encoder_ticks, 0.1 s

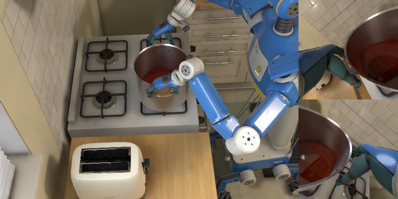R joints 70 63 -42 122 -115 95 -102, 539 -132 197, 2 14 -99, 99 -13 0, 90, tips 15 -5 125, 21 99 125, 4 99 125. L joints 64 56 -33 113 65 -91 55, 572 127 197, -2 -13 -99, -99 13 0, 90, tips 15 6 125, 21 -99 125, 4 -99 125. Torso joints 569. Camera 711 1114 1454, -5 -61 -79, -99 14 -5
2843,2759,1574,3439,743,3127,882,90,15,-5,125,21,99,125,4,99,125,2773,2690,1668,3338,2791,1016,2675,90,15,6,125,21,-99,125,4,-99,125,569

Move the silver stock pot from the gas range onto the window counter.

2843,2759,1574,3439,743,3127,882,88,15,-3,124,21,97,125,4,97,125,2774,2690,1668,3338,2791,1016,2675,89,15,4,125,21,-96,125,4,-97,125,569
